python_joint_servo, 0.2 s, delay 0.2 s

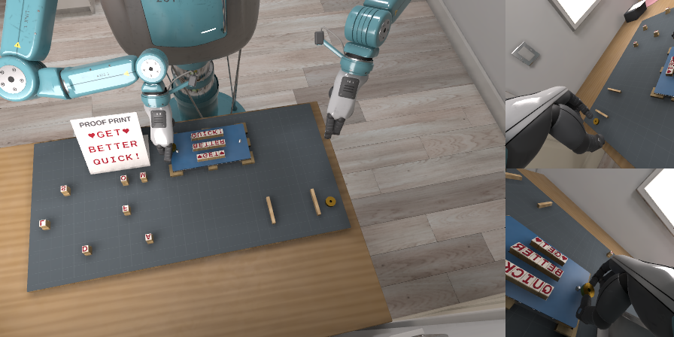R joints 54 32 -84 126 12 -101 94, 395 -101 45, 0 0 -100, 98 -18 0, 10, tips 18 29 106, 18 64 108, 6 44 63. L joints 95 72 -93 121 67 -52 32, 480 270 185, 0 0 -100, -91 41 0, 22, tips 15 -21 124, 15 -73 125, 6 -43 74. Torso joints 295. Base. Camera 868 -30 876, -41 14 -90, 22 97 5
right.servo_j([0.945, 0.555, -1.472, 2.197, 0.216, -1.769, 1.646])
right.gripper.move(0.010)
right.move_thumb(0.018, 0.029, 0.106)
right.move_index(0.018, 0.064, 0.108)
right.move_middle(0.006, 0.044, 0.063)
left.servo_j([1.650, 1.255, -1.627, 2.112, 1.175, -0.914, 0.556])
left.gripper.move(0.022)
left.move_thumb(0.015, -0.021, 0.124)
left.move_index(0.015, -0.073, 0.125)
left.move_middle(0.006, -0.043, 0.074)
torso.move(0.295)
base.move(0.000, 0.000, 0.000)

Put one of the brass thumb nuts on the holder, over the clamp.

right.servo_j([0.958, 0.532, -1.488, 2.173, 0.220, -1.766, 1.659])
right.gripper.move(0.000)
right.move_thumb(0.017, 0.032, 0.104)
right.move_index(0.019, 0.057, 0.105)
left.servo_j([1.649, 1.254, -1.627, 2.112, 1.174, -0.913, 0.557])
left.move_index(0.014, -0.072, 0.125)
